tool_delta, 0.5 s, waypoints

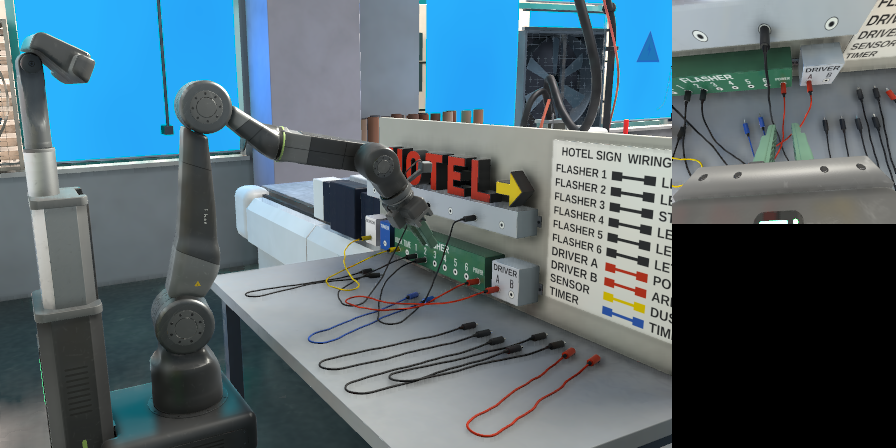R 196 346 1387, 51 82 26, 46 0 -89, 21. Base. Camera 1383, 0 21 98, 100 2 0

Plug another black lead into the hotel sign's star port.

R474315500501500498500 B500500500
